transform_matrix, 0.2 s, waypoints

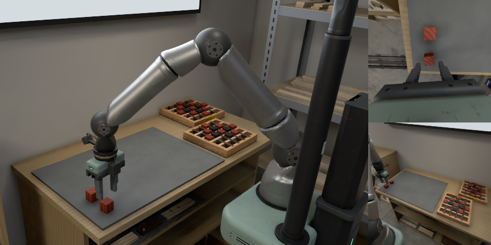R 427 375 879, 0 0 -100, 12 -99 0, 47. Camera -338 930 1530, 60 -69 -40, -74 -67 6
matrix: 0.992 0.125 -0.004 0.427 0.125 -0.992 -0.003 0.375 -0.004 0.003 -1.000 0.879; gripper: 0.047

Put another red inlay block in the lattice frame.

matrix: 0.992 0.125 -0.004 0.428 0.125 -0.992 -0.003 0.376 -0.004 0.002 -1.000 0.870
